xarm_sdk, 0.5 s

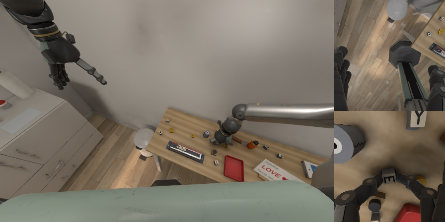R 395 -343 26, 0 -3 -100, 3 -100 3, 17, tips 0 -19 145, 23 90 139, 0 17 147, -23 89 140. L 489 299 464, 0 0 -100, 0 -100 0, 126, tips 0 76 145, 23 -74 147, 0 -74 147, -23 -74 147. Base. Camera 129 -4 729, 61 -3 -79, -4 -100 0
right.set_servo_cartesian([395.2, -343.4, 26.4, 178.1, 0.2, 1.4])
right.set_gripper_position(117)
right.move_thumb(0.0, -18.6, 145.1)
right.move_index(23.0, 89.7, 139.4)
right.move_middle(0.0, 16.5, 146.7)
right.move_ring(-23.0, 89.2, 139.8)
left.set_servo_cartesian([488.6, 299.4, 464.0, 180.0, 0.1, 0.0])
left.set_gripper_position(850)
left.move_thumb(0.0, 75.7, 144.9)
left.move_index(23.0, -74.1, 146.5)
left.move_middle(0.0, -74.1, 146.5)
left.move_ring(-23.0, -74.1, 146.5)
base.move(0.0, 0.0, 0.0)

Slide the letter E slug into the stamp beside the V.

right.set_servo_cartesian([395.5, -333.4, 52.3, 177.6, 0.1, -2.7])
right.set_gripper_position(16)
right.move_thumb(0.0, -12.0, 143.0)
right.move_index(23.0, 88.9, 139.8)
right.move_middle(0.0, 5.9, 142.6)
right.move_ring(-23.0, 83.9, 142.8)
left.set_servo_cartesian([488.5, 299.4, 464.1, 180.0, 0.1, 0.0])
base.move(0.1, 0.1, 0.0)
